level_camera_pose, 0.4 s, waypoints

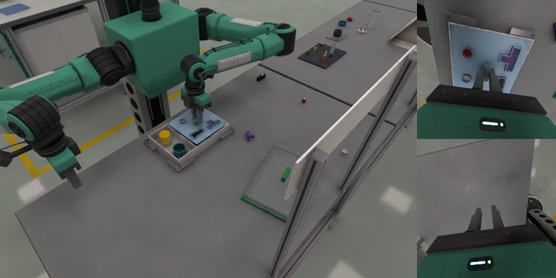R -360 565 422, 0 100 0, -70 0 71, 23. L -60 685 781, 1 100 -6, 70 -4 -71, 13. Base. Camera 749, -2 71 70, 100 3 0
R410641355500600500430500571023 L485671445501600494570496429013 B500500500

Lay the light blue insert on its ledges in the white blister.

R410641356500600500429500571023 L485673445501600498570498429009
